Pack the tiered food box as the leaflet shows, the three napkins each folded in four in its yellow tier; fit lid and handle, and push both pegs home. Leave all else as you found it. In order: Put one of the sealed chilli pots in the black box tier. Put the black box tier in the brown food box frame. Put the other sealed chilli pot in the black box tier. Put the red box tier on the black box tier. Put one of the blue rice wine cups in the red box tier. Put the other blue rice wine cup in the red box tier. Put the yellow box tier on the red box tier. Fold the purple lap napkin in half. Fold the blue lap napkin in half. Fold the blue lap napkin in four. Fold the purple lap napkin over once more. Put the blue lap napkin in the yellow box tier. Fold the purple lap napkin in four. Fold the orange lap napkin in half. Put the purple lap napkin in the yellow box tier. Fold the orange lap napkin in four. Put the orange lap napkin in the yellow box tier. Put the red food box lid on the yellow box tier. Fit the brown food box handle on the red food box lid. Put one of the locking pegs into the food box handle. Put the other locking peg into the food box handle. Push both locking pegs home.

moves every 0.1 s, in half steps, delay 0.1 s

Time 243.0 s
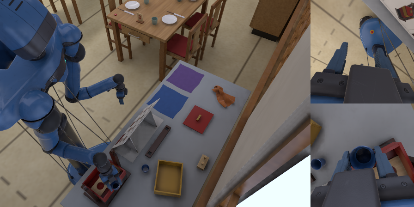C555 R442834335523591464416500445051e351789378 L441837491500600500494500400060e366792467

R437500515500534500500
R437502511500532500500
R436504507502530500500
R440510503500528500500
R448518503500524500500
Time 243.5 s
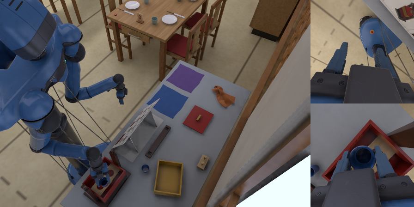C555 R426834338512591460405500470051e340783378 L441837491500600500494500400060e366792467

R466530502500516500500
R482538501500510500500
R492540500
R498536500
R500528500
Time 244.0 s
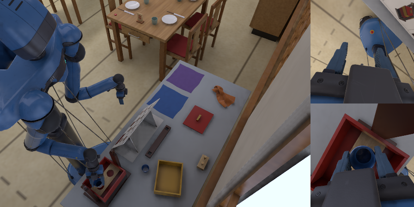C555 R417843338507591458401500484051e336780378 L441837491500600500494500400060e366792467

R500520500
R500510500
hold
hold
hold
R500502500
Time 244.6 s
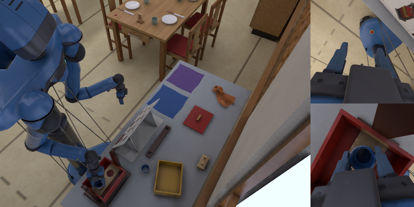C555 R418848338507591458401500484051e336781378 L441837491500600500494500400060e366792467

R500506502
R500508502
R500508500
R500506500
R500506500
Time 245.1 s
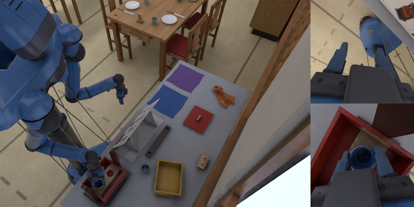C555 R417850338507591458401500484051e337781378 L441837491500600500494500400060e366792467

R500508500
R500508500
R500506500
R500506500
R500508500
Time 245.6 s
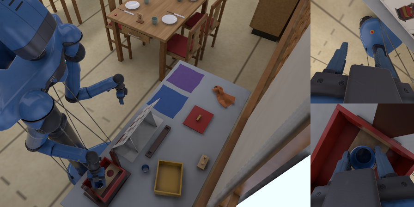C555 R418852338507591458401500484051e337781378 L441837491500600500494500400060e366792467

R500508500
R500506500
R500500500
hold
hold
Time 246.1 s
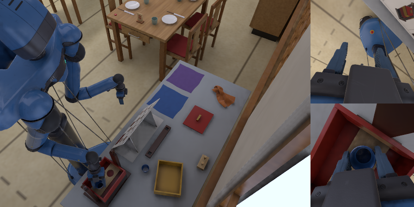C555 R417852339507591458401500484051e337781378 L441837491500600500494500400060e366792467

hold
hold
hold
R500500500500500500509
hold
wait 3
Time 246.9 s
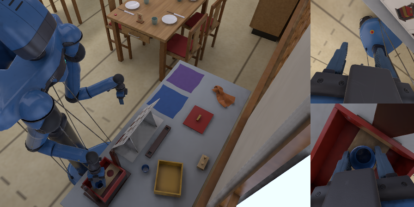C555 R417852338507591458401500484055e337781378 L441837491500600500494500400060e366792467

hold
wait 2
R502488502
R500476504
R498468506
R500460506
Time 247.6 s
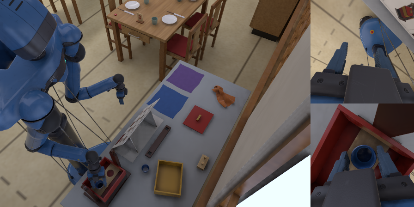C555 R418850339507591458401500484060e336781377 L441837491500600500494500400060e366792467

R508454506502496502500
R518452507504492502500
R540464504508484504500
R558478499510474505500
R568488496512470505500
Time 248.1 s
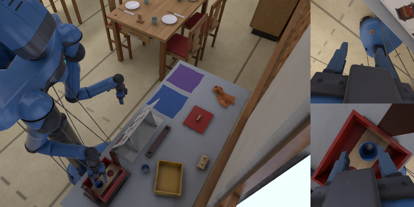C555 R422838340509592462403499477060e339783377 L441837491500600500494500400060e366792467

R568494496512470505500
R562496497510470503500
R556496497508468502500
R548498497506468500500
R540500500504468500500
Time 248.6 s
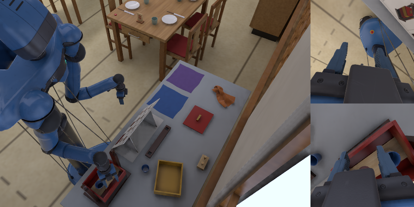C555 R440836339514596475414499449060e356790378 L441837491500600500494500400060e366792467

R536500500500468498500
R534500500500468496500
R530500498500468496500
R528502498500468496503
R528502500500466496500
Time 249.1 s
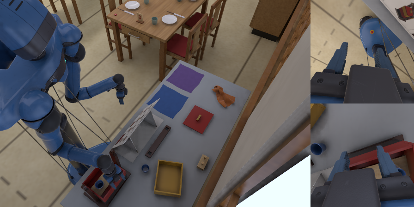C555 R450837339523596482434502425060e363793377 L441837491500600500494500400060e366792467

R528502500498466494500
R528502500498468494500
R528502500498468496500
R528500500500468496500
R526500501500468496500
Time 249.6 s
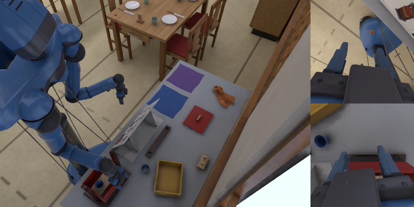C555 R458837339531594489461502408063e367794377 L441837491500600500494500400060e366792467

R526502501498468496500
R526502499498468496500
R526502501500468496500
R526500503500468494500
R526500501498468494500
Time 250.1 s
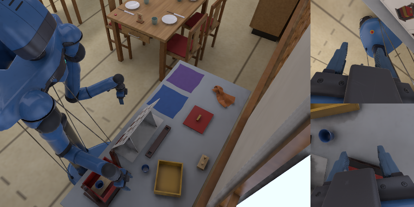C555 R465838339537593499492502400063e373795375 L441837491500600500494500400060e366792467

R526502501498468496503
R526504503500468496500
R522506507502468496500
R521506509502468494500
R521508511502468494500
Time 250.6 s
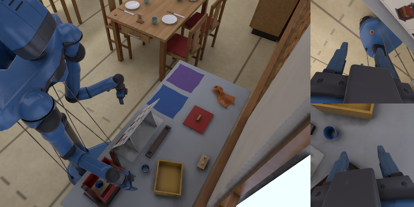C555 R472839340539591511523502403066e380796372 L441837491500600500494500400060e366792467

R519510513502468494500
R517510517504468494500
R513514519506468494500
R511516523506468494500
R509518526506470492500
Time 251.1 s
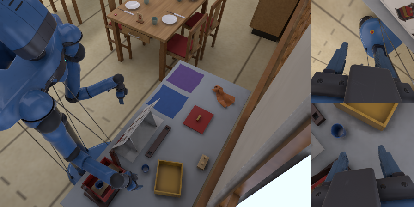C555 R477842344539588526552502415066e386796369 L441837491500600500494500400060e366792467

R507520526508470494500
R507518526508468494500
R509518526508468492500
R508520528508470494500
R508518528508470494500
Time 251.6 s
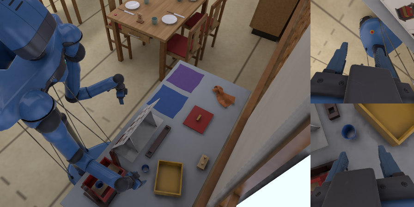C555 R480848351535583543575502434066e391796366 L441837491500600500494500400060e366792467

R508520530508468494500
R508524532508470494500
R506534538506472494500
R508542542506476494500
R506544542504486496500
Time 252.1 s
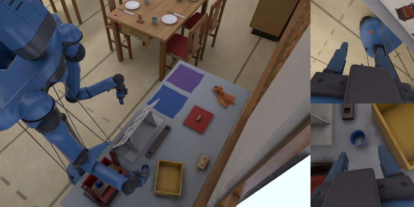C555 R482855360525578557591501459066e398795362 L441837491500600500494500400060e366792467

R506538536
R503530526
R501522518
R501512510
R500504504
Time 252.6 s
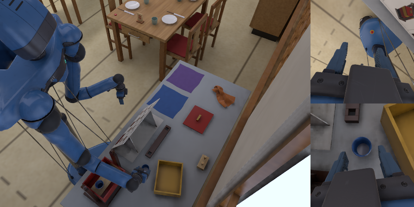C555 R484865369523576560594500465066e400795362 L441837491500600500494500400060e366792467

hold
hold
R502504504
R502510508
R503514510
R505518514
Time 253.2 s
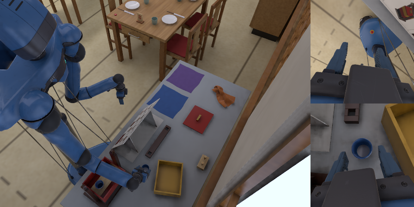C555 R485867370523577560594500465066e401795362 L441837491500600500494500400060e366792467

R507520516
R507522518500500502500
R505522518
R503520516500500500497
R505514512500500500497
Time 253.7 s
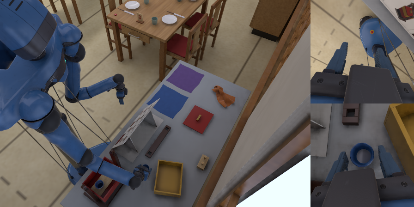C555 R486872374522577560594501465066e404794362 L441837491500600500494500400060e366792467

R502510508
R500506504500500500497
hold
hold
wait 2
R500500500498500500497
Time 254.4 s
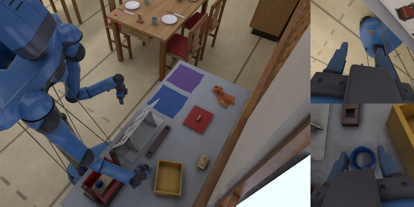C555 R487875376522577560594500465063e406794362 L441837491500600500494500400060e366792467

hold
R500500500500500500497
hold
R500498500500500500497
hold
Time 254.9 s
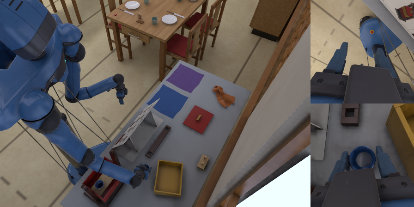C555 R487875376522577560594500465057e406794362 L441837491500600500494500400060e366792467

R500500500500500500497
R500500500
R500498500500500500497
hold
R500500500500500500497
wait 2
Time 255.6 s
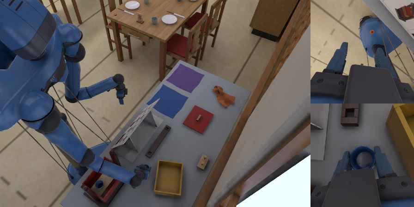C555 R487875376522577560594500465050e405794362 L441837491500600500494500400060e366792467

hold
R500488500
R500476500
R498468500
R500460500
R502450494502506500500
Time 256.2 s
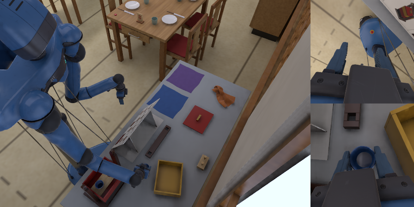C555 R487868376522577560594500465050e402794363 L441837491500600500494500400060e366792467

R501446486502512500500
R505452476500520500500
R506460468500528500500
R508466464500532498500
R508472460500534498500
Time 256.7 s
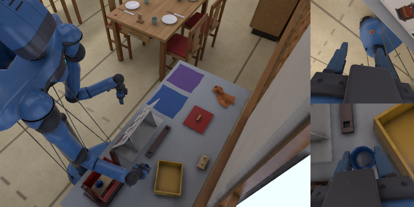C555 R488856369535577553584500446050e394796365 L441837491500600500494500400060e366792467

R508474462502532500500
R508472462502532500500
R506474460500532500500
R506474460500532500500
R506472462500532500500
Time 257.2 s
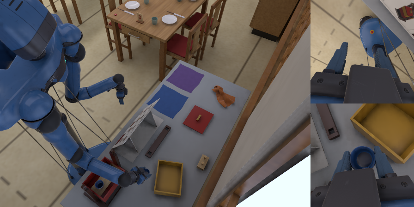C555 R490849359549577542565500424050e389796367 L441837491500600500494500400060e366792467

R504474462500534500500
R502476464500534498500
R496480468500532500500
R491482472500532500500
R487484475498532500500
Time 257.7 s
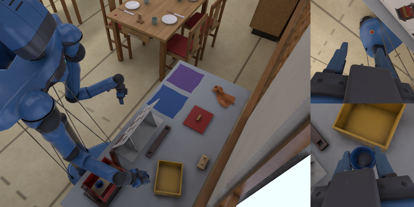C555 R489842348560576523535500406050e382796370 L441837491500600500494500400060e366792467

R485488477498532500500
R481490479500532500500
R479488479500532498500
R479488479500532498500
R479490479500532500500
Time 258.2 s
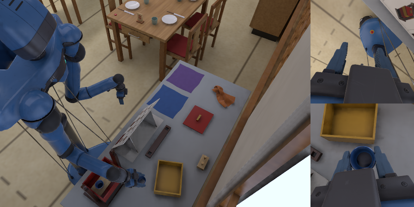C555 R484839342565576503505500400050e374795374 L441837491500600500494500400060e366792467

R479490479500532500500
R479490481500532500500
R477490481500532500500
R477490479500534500500
R475490479500534500500
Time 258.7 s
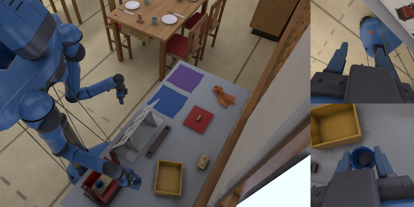C555 R478836337563576485477500403050e368794376 L441837491500600500494500400060e366792467

R475490481500532500500
R469490484500532500500
R458490492500532500500
R446492503500530500500
R435496520500520500500
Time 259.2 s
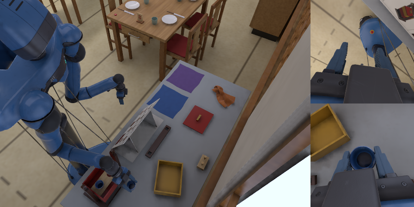C555 R467834334554576465446500416050e358791376 L441837491500600500494500400060e366792467

R426498534500510500500
R424498542500506500500
R424500542500504500500
R428502544
R434504546
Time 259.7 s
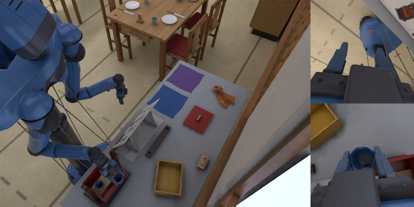C555 R448833344552576462441500420050e340784373 L441837491500600500494500400060e366792467

R446504543500498500500
R456506540500496502500
R462510538500494502500
R468516534500494500500
R477526525
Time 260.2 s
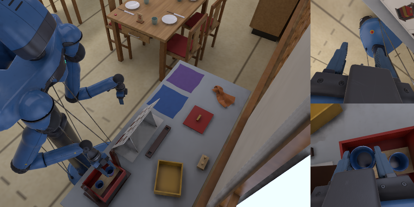C555 R434836356553576463444500417050e334775340 L441837491500600500494500400060e366792467

R489536515500498500500
R496538506
R498536504
R498528502
R498520500
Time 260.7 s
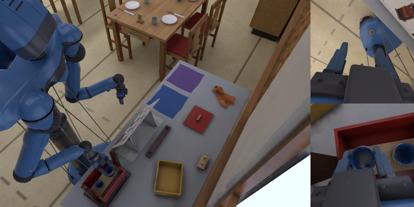C555 R433845358554576464445500417050e339776335 L441837491500600500494500400060e366792467

hold
R500502500
hold
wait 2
R500502502
R500506502
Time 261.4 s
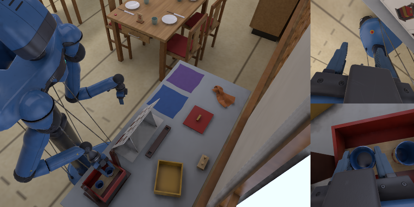C555 R433847358554576464445500417050e340776335 L441837491500600500494500400060e366792467

R500508500
R500508500
R500508500
R500506500
R500506500
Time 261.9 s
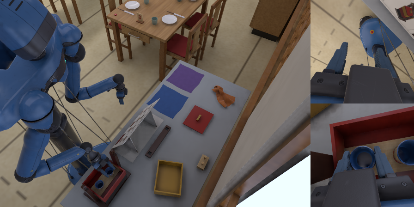C555 R433849358554576464445500417050e340777336 L441837491500600500494500400060e366792467

R500508500
R500508500
R498508500
R498506500
R500506500
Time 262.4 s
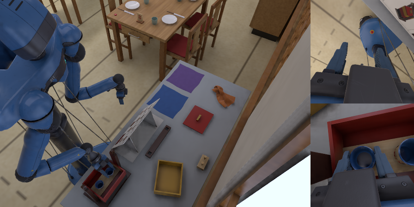C555 R433851358554576464445500417050e341777336 L441837491500600500494500400060e366792467

R500508500
R500500500
hold
hold
hold
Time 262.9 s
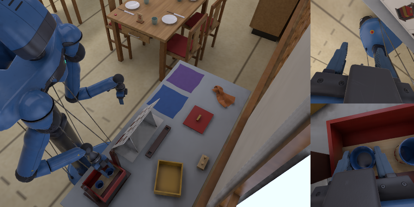C555 R433852358554576464445500417050e341777336 L441837491500600500494500400060e366792467

hold
hold
R500500500500500500508
hold
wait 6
R498490502 L514490493500498496500
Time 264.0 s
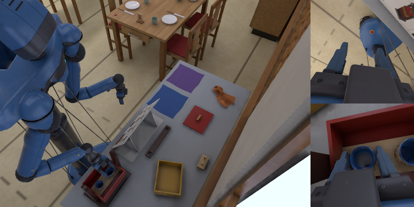C555 R433852358554576464445500417058e341777336 L441837491500600500494500400060e366792467

R498480502 L529480484499494490500
R498472500 L543472476501490486500
R496466502 L553466471501488484500
R496460502 L562460467499486482500
R498456502 L568456464499484480500
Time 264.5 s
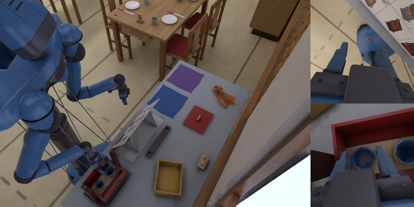C555 R432845359554576464445500417058e341775332 L452830485511599501502501400060e370793473

R504454498 L566460462499478482500
R510454491502500502500 L560468461497472486497
R515456483504500504500 L550476465495470490500
R523458477502500504500 L543482472494472492500
R529460472502500506500 L539484474494472492500
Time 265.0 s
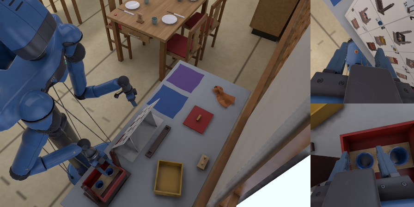C555 R434834357552578466445500417058e333774341 L467822476523597503523498403060e379795476

R534460468504500506500 L541484472496472492500
R540460464504500506500 L542482470496470494496
R542458460504498506500 L546482467494470494500
R542456460502496504500 L546482465494468492500
R540452462500494502500 L546482467494468492500
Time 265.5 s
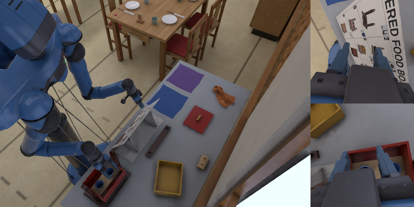C555 R444821347548582469445501416058e339783376 L480817466529596506552490415053e394796476

R538450466500492502500 L544480468494468492496
R538450468500490500500 L544480468496468492500
R538450468500488500500 L544482468496470494500
R538448468500488500500 L544482468494470494500
R538448466500490500500 L544480468494468492497
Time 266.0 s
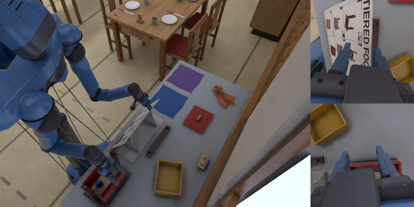C555 R455807337550583474454500411058e360792379 L492812457532594511574482435049e408795471

R534450460498490498500 L544480468494468492500
R523458451498492498500 L544482468496468492500
R507468442 L542482468496468492500
R494476434500498498500 L542480468494468492496
R488482431500498498500 L542480468494468492500
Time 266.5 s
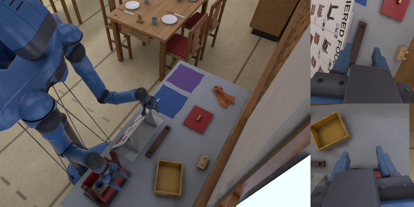C555 R461796323553582477460500408058e379796374 L504807448534593516589474463042e421791464

R486486435500498500503 L540482470496470494500
R487488441 L539482472496474494500
R489490449498500500500 L533484476496478494500
R492492460 L523488483498482494500
R495494476 L513492489498488496497
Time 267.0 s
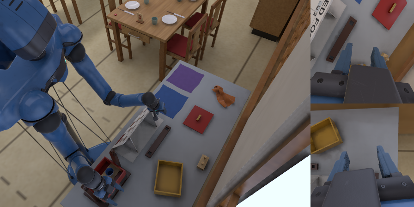C555 R457792307554581478462500408061e387796367 L515802440534591521594468488042e431786458

R495496490 L506496496498496498497
R498498498500502498500 L500500502500500500497
L500500502500500500497
R500500502500500500500
hold
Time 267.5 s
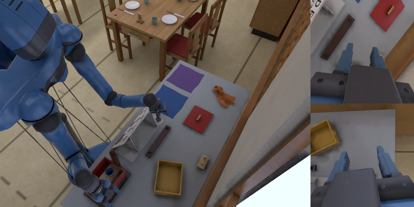C555 R457792305554581477461500408061e388796366 L516801439534591522594467492039e432785457

hold
hold
hold
hold
B500502494
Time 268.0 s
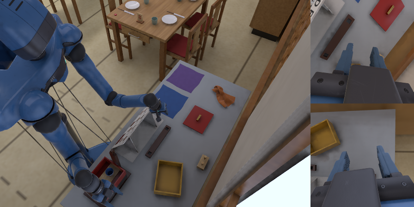C555 R457792305554581477461500408061e388796366 L516801439534591522594466492039e432785457

B501505483
B502508471
B502510460
B503513449
B503516441
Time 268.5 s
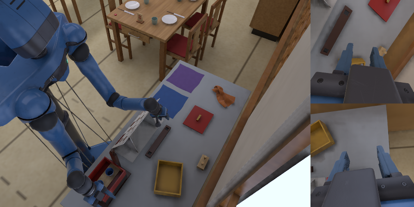C555 R442792299551581471450500414061e382796369 L518801425537591517592467480039e437785454

B504517434
L499500502 B504518429
B505520426
L500500500 B505520425
B505519425
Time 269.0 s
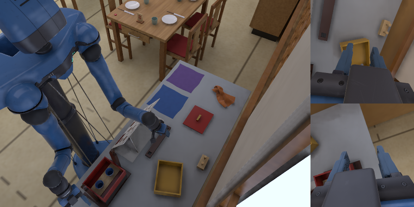C555 R413792294542581459430500428061e372796376 L517801398540591508584466458039e445785446

R500500500 B504519428
B504518434
B504515440
B503513449
B502511459
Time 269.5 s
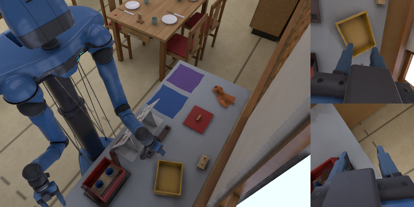C555 R381792297530581449414500450061e362796388 L509801369541591497570467437039e453785433

B501508470
B501505481
hold
hold
hold
